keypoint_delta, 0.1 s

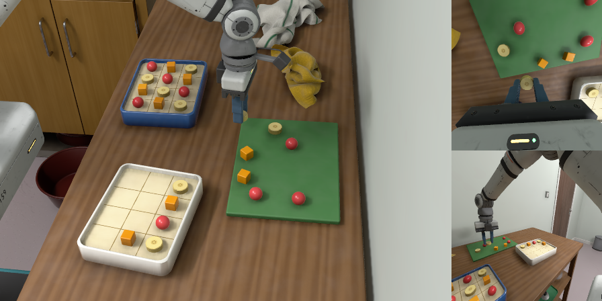R 7 744 952, 0 100 0, -26 0 -97, 27. Base. Camera 840, -2 67 74, 100 3 0

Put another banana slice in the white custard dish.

R466490457499501495502500504 B500500500
